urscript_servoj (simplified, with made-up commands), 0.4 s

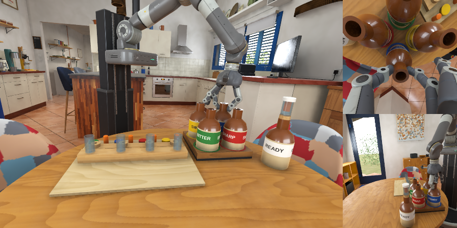R joints -16 56 -12 84 1 52 160, 667 86 185, -6 0 -100, -99 -8 6, 29, tips 0 -27 175, 30 96 176, 0 26 177, -30 95 176. Torso joints 887. Camera 936 -707 348, -58 77 -26, 79 61 5
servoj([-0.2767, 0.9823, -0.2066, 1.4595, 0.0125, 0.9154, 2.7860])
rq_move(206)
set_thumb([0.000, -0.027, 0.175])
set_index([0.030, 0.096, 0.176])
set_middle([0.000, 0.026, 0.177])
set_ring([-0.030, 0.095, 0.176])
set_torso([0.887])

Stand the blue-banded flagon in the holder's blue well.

servoj([-0.2779, 0.9857, -0.2070, 1.4579, 0.0143, 0.9151, 2.7860])
rq_move(230)
set_thumb([0.000, -0.016, 0.171])
set_middle([0.000, 0.008, 0.170])
set_ring([-0.030, 0.096, 0.176])
